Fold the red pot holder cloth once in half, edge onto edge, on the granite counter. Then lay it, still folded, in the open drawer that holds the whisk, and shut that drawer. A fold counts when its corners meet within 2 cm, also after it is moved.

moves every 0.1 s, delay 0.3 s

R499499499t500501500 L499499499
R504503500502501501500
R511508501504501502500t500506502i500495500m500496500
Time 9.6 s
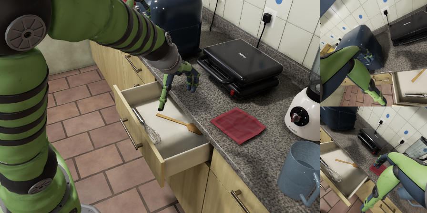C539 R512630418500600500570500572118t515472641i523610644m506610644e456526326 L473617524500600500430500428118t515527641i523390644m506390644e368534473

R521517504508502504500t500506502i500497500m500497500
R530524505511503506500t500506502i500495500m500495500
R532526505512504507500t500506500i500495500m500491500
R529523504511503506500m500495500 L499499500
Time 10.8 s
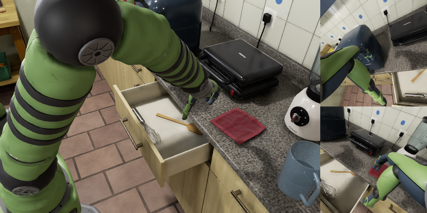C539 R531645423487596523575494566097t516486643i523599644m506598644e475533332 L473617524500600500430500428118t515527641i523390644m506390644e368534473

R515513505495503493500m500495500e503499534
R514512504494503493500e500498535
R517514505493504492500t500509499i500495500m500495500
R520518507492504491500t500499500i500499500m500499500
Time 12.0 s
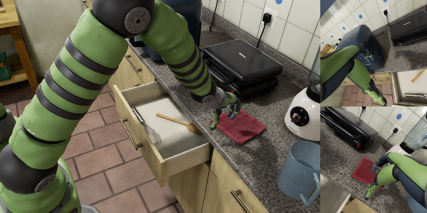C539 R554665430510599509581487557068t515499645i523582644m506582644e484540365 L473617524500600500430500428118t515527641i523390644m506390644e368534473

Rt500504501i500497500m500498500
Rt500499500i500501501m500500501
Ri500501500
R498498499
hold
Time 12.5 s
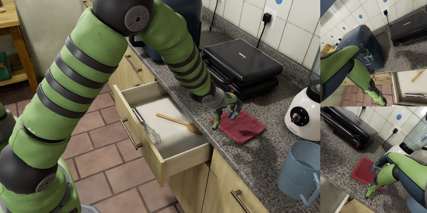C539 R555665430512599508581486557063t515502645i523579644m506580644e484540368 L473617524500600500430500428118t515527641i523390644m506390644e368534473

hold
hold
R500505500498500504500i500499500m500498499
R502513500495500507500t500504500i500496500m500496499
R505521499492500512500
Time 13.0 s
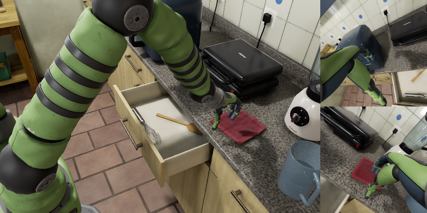C539 R554665430512599508581486557064t515501645i523580644m506580644e484540367 L473617524500600500430500428118t515527641i523390644m506390644e368534473

R505526499490500514500t500499500i500499500m501500500
R505524499491500513500t500504501i500497500m500498500
R503521501493500510500t500501500i500499500m500500501
R501515501496500506500m500499500
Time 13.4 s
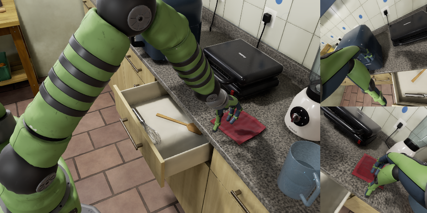C539 R555669429503600502582496558057t515505646i523577644m506576643e485542371 L473617524500600500430500428118t515527641i523390644m506390644e368534473

R500511500i500501500
R496507497
R492503495
R488502492m500501501
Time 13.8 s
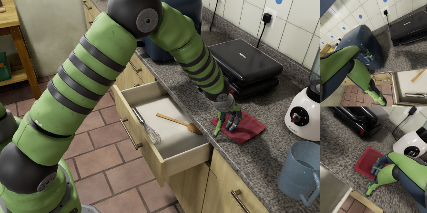C539 R556676429492600494581510557056t515505646i523575644m506576644e487547379 L473617524500600500430500428118t515527641i523390644m506390644e368534473

R486503490500500499500t500502500i500499500m500499500
R484505488504500494500t500504501i500498500
R483508487508500488500t500502500m500498500
R483509486511500483500t500502500i500500501m500500501
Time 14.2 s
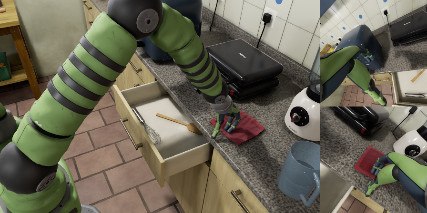C539 R554677428492600495581509557056t515505646i523576643m506576643e488547379 L473617524500600500430500428118t515527641i523390644m506390644e368534473

R484509487512500481500t500505500i500497500m500499500
R484509488513500481500t500504501i500496501m500496501
R484510490514500481500t499505500i500495500
R484509490514499481500i500495500
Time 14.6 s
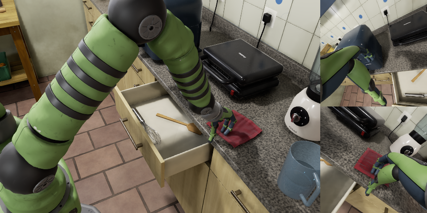C539 R550678425506600504582493557052t515509646i523576644m506575643e489545371 L473617524500600500430500428118t515527641i523390644m506390644e368534473

R484509491514499481500t500504500i500495500m500495500
R484508491514499481500t500504500i500495500m500499500
R485507491514500482500t500505500i500493500
R488504492510500487500i500494500
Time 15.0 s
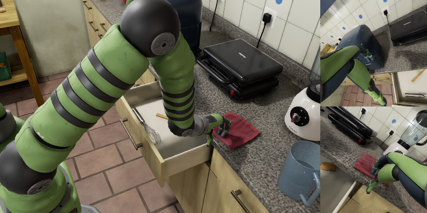C539 R547680423528594519577466554043t515515646i523573644m506573644e495548364 L473617524500600500430500428118t515527641i523390644m506390644e368534473

R491501495506500492500t500505500i500499500
R495499497t500502500i499497499m500498500
R498498500t500506500i499495498m500496499
R501495501t500504500i500493500m500495500
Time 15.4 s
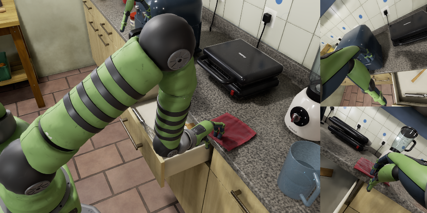C539 R545682421545584531569446548036t515520647i523569645m506573644e502557366 L473617524500600500430500428118t515527641i523390644m506390644e368534473

R502493502t500505500i500489500m500491500
R503492503t500505499i500489500m500489500
R502492503i500494500m500495500
R502493502t500505500i500495500m500495500
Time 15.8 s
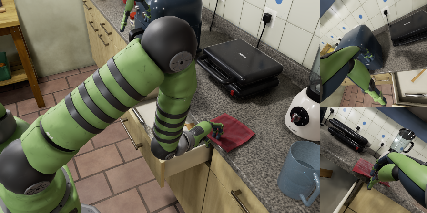C539 R544681421546583532568444548027t515525647i523565644m506568644e503558367 L473617524500600500430500428118t515527641i523390644m506390644e368534473

R501494501t500505499i500495500m500495500
Rt500505500i500495500
R500497500i500494500m500495500
Rt500505499i500495500m500495500
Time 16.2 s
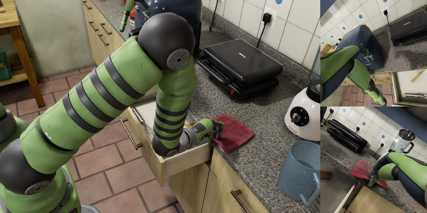C539 R545679422546583532567444548012t515531646i523555644m506560644e502556366 L473617524500600500430500428118t515527641i523390644m506390644e368534473

Rt500504499i500494499m500495500
Ri500493499m500495500
Rt499500500i499497499m500495500
Ri499498499m500494500
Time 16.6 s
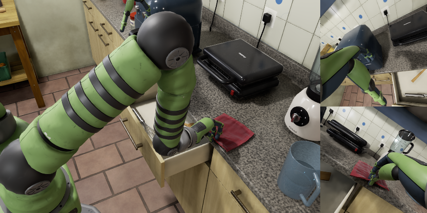C539 R546678422546583532567444548002t515535646i523550645m506553644e502556366 L473617524500600500430500428118t515527641i523390644m506390644e368534473

Rm500494500
Rt501500500m500493499
Rt501502500i499497499m500498498
R500498500499500502500t501508500i499494498m499497498
R502493501495500508500t501513499i498492497m499496497
R504486503490500514500t501515499i498491496m499495497
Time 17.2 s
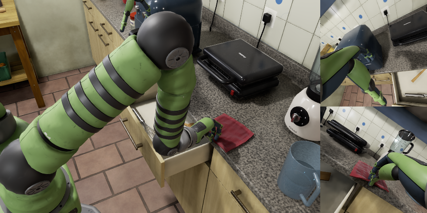C539 R546678422546583532567444548000t515533646i523549644m507547645e502556366 L473617524500600500430500428118t515527641i523390644m506390644e368534473

R506481504487500518500
R507480506486500520500
R509482507485500521500
R511485508485500522500
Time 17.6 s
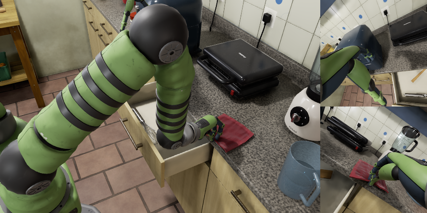C539 R546677422538589527572453551000t514534646i523547644m506548644e499552364 L473617524500600500430500428118t515527641i523390644m506390644e368534473

R511488509485500522500
R511491510485500522500
R510493511486500522500
R511494511486500522500
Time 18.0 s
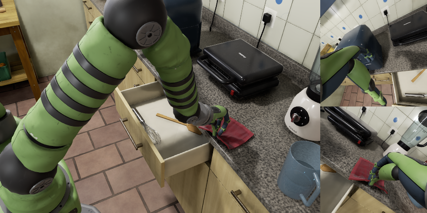C539 R549672423516598511580480557000t514534646i523547644m506548644e489543361 L473617524500600500430500428118t515527641i523390644m506390644e368534473

R511495511486500521500
R512497510485499521500
R512499510485499521500
R513501509485500520500
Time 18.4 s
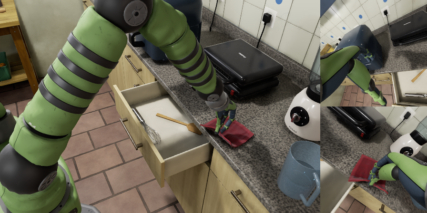C539 R551671426491599495581510557000t514534646i523547644m506548644e483542375 L473617524500600500430500428118t515527641i523390644m506390644e368534473

R514502510487500517500
R516503511490500513500
R521504515494500508500
R526505518
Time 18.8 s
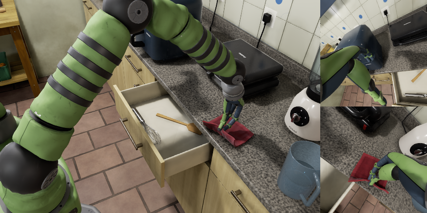C539 R555670428469593478575537554000t514534646i523547644m506547644e483551392 L473617524500600500430500428118t515527641i523390644m506390644e368534473

R529506521502500497500
R528507521506499491500
R524507518510499486500
R519506513512500484500
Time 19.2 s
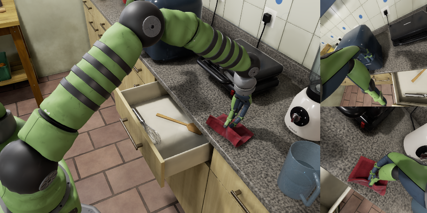C539 R561671433461588472571548551000t514534646i523547644m506547644e489563400 L473617524500600500430500428118t515527641i523390644m506390644e368534473

R511504508509500487500
hold
R501500501502500497500
hold
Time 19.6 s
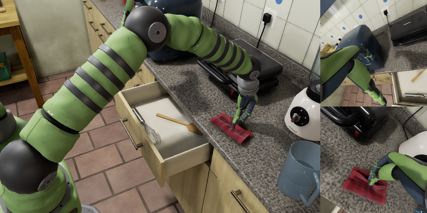C539 R570674440474595481577532555000t514534646i523547644m506547644e491566400 L473617524500600500430500428118t515527641i523390644m506390644e368534473

hold
hold
R499499500
R500499501
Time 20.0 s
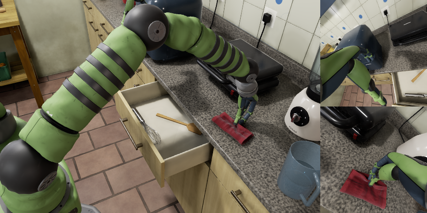C539 R571675440478596484578527556000t514534646i523547644m506548644e491564399 L473617524500600500430500428118t515527641i523390644m506390644e368534473

R501499501i498493497
R501499501t501509499i499496497m500498498
Rt501500500i499503499m500503499
Rt501494501i500507500m500507500
Rt501492501i500507500
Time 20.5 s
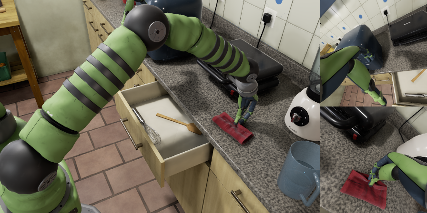C539 R572675441478596484578527556000t514534646i523547644m506548644e491565399 L473617524500600500430500428118t515527641i523390644m506390644e368534473

Rt501492500i500506500m500505500
Rt500497500i500502500m500502500
hold
Rt500497500i500503500m500503500
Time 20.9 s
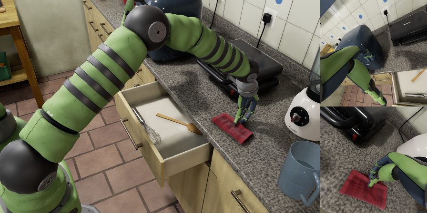C539 R572675441478596484578527556010t515529647i523554644m506554644e492565399 L473617524500600500430500428118t515527641i523390644m506390644e368534473

R500498500t500495500i500504500m500504500
R500496500501500498500t500497500i500503500m500503500
R500493500503500496500t500493500i500506500m500506500
R500489500505500494500t500497500i500503500m500503500
R499486499506500492500t500492500i500507500m500507500
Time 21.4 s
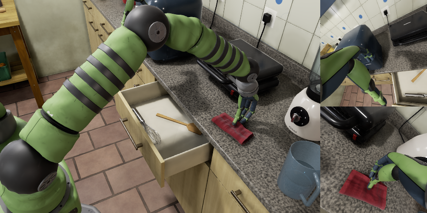C539 R572675441478596484578527556020t515524647i523558644m506558644e492565399 L473617524500600500430500428118t515527641i523390644m506390644e368534473

R499486499506500491500i500505500m500505500
R498489499
hold
R499497499501500499500
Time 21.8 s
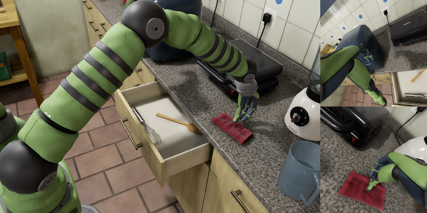C539 R573672441484598489580519557031t515518647i523564644m506564644e490561396 L473617524500600500430500428118t515527641i523390644m506390644e368534473

hold
hold
hold
R498504498t500496500i500504500m500504500
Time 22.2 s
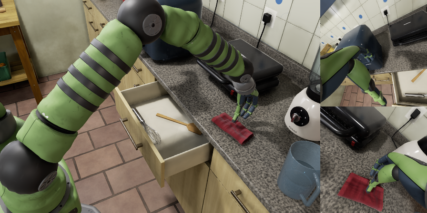C539 R572670442489599492580514558037t515515647i523567644m506567644e489558394 L473617524500600500430500428118t515527641i523390644m506390644e368534473

R496509497t500497500i500503500m500503500
R494513496t500494499i500506500m500506500
R494514497
R495513498
R497512498
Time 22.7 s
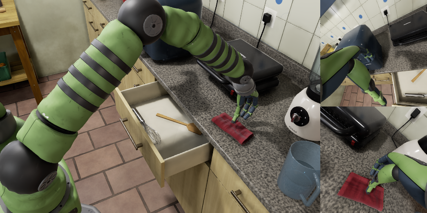C539 R572671441489599492580514558042t515512647i523570644m506570644e490558393 L473617524500600500430500428118t515527641i523390644m506390644e368534473

R498509499t500498500
R499506499
hold
hold
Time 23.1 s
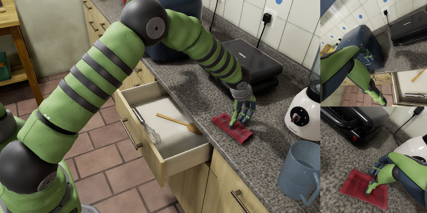C539 R571676440489599492580514558049t515510646i523573644m506573644e491559393 L473617524500600500430500428118t515527641i523390644m506390644e368534473

hold
Rt500502500i500498500m500497500
R499501499t500503500i500499500m500499500
Rt500507501i500496500m500498500
Rt500512502i499493499m500497499
Rt500513502i499492499m500496499
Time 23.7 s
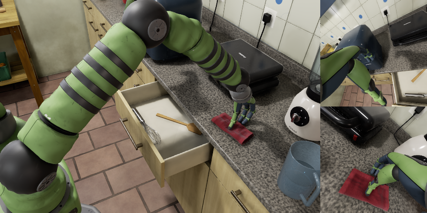C539 R571677440489599492580514558050t515508646i523573643m506573644e492560393 L473617524500600500430500428118t515527641i523390644m506390644e368534473

Rt501512501i499494499m500495499
Ri500496499
R499502500t501509500i500496499m500496499
Ri500496500m500496500
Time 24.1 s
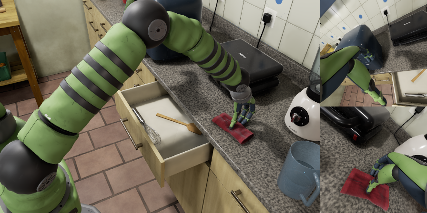C539 R571677440489599492580514558038t515515647i522566643m506569643e492560393 L473617524500600500430500428118t515527641i523390644m506390644e368534473

Rt500508500
Rt501509500i500496500m500496500
Rt501510501i500496500m500496500
R499502499t501511500i500496499m500496499
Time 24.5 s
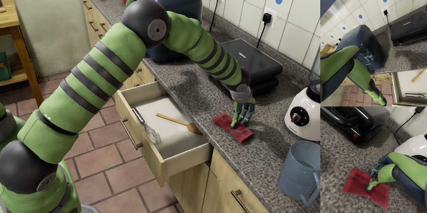C539 R571677440488599492580514558028t515520647i522561642m506564642e491560393 L473617524500600500430500428118t515527641i523390644m506390644e368534473

R499503499t501511500i500496500m500496500
hold
Rt501510500i500496500m500497500
Rt501510500i500496499m500496500
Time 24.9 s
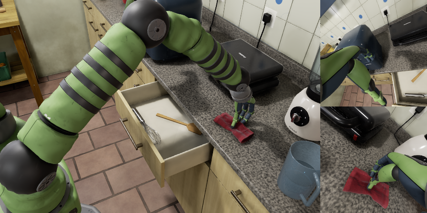C539 R571677440488599492580514558019t515524647i522557642m506560642e491560393 L473617524500600500430500428118t515527641i523390644m506390644e368534473

R499504499t501510500
Rt501511500i500497500m500497500
Ri499497500m500497500
Rt501511500
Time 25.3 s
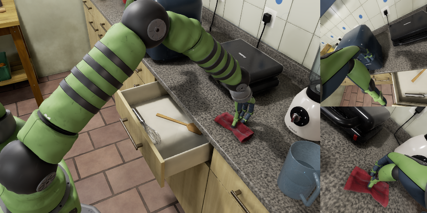C539 R571677440488599492580514558012t515528647i522553642m506556642e491560393 L473617524500600500430500428118t515527641i523390644m506390644e368534473

R499503499t501512500i499496499
R498497499501500499500
R497488498501500498500m500498499
R493477497502500497500
R489467497503500496500t501510499
R484459499503500496500i500496498
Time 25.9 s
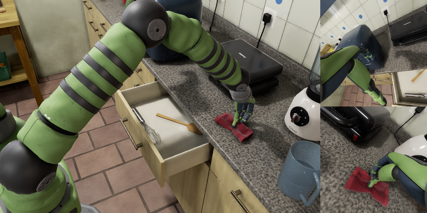C539 R571677440489599492580514558008t514529647i522551642m506553643e491560393 L473617524500600500430500428118t515527641i523390644m506390644e368534473

R482459502503500496500m500497499
R485470502502500497500t501510499i500495498m500496499e479480497
R491483502i499494498
hold
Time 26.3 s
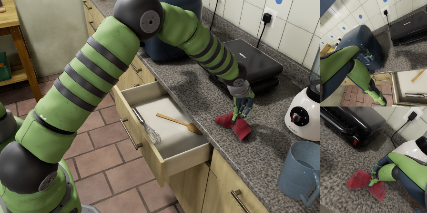C539 R568669440492600495581509558006t514532647i522552643m506553643e487553389 L473617524500600500430500428118t515527641i523390644m506390644e368534473

R499498500t501511499
hold
Ri499494498
Rm500495498
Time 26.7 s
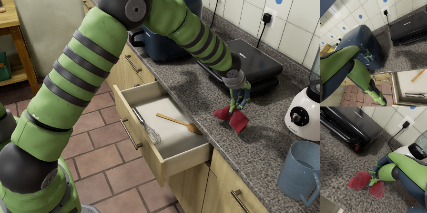C539 R565661441495600496581506558005t515532646i523551642m506553643e481547388 L473617524500600500430500428118t515527641i523390644m506390644e368534473

hold
Rm500495499
hold
Ri499493498
Rt501512499
R497499500
R488499501500501500500
R475498502500502500500m500495498
R459498504500504499500t501513499
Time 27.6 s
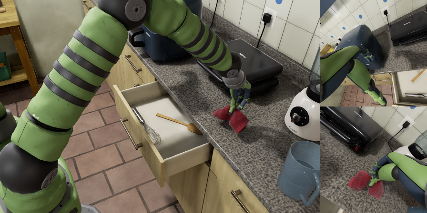C539 R565661441495600496581506558004t515532646i523550643m506552644e481547388 L473617524500600500430500428118t515527641i523390644m506390644e368534473

R447498505500506499500
R438498506500507499500
R432499507500508500500m499495498
R429502509500509500500
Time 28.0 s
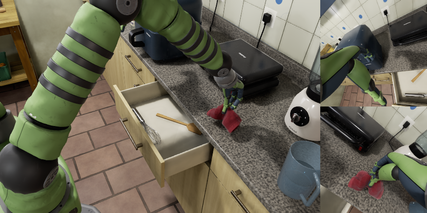C539 R557661442495600497583506556004t515532646i523550643m507552644e477545389 L473617524500600500430500428118t515527641i523390644m506390644e368534473

R429506512500509500500
R434516516
R441526521500504500500
R452540524
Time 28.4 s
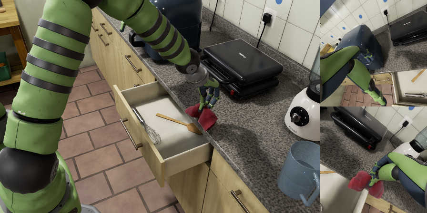C539 R535661444495600498587505548004t514532646i523550643m506552644e460539394 L473617524500600500430500428118t515527641i523390644m506390644e368534473

R463551525i499493498
R476561521
R485566514
R493564508
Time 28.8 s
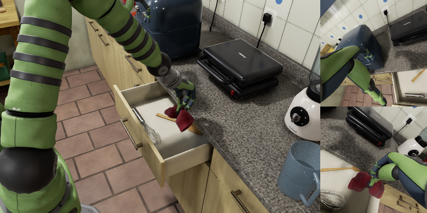C539 R517670451496600498590505544004t514532646i523550643m506552644e445540404 L473617524500600500430500428118t515527641i523390644m506390644e368534473

R497558503
R502549502502500497500
R506542502503500494500e531531513
R510535504505500491500e526531513
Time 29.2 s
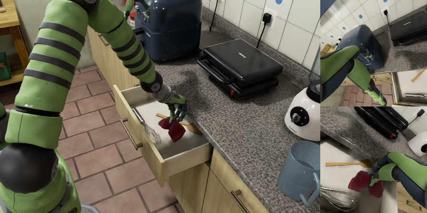C539 R512691456495600497590505544004t514532646i523550644m506552644e450551415 L473617524500600500430500428118t515527641i523390644m506390644e368534473

R512531505506500489500e522532514
R511528505507500488500m500494498e516531515
R511525505507500487500e511534517
R510521504506500488500t502513499e507530515
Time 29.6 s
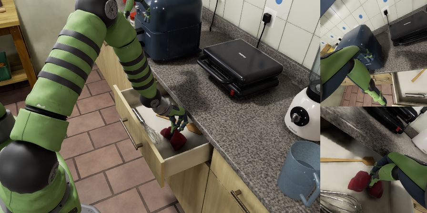C539 R514705457502600500590498544004t514532646i523550644m506552644e460562420 L473617524500600500430500428118t515527641i523390644m506390644e368534473

R508516504505500491500e504525513
R505510502503500494500t502509500i499496498m500496498e503517508
Rt501501500i499501499m500500498e502509504
Rt501496501i500504500m500502499
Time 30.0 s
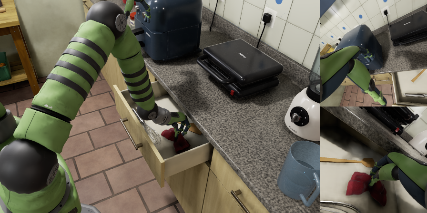C539 R519714460515599507588483544004t514532646i523550644m506552645e464572425 L473617524500600500430500428118t515527641i523390644m506390644e368534473

Rt501495500i500504500m500503499
Rt501495500i500504500
Rt500494500m500502500
Rt500490500i500505500m500505500
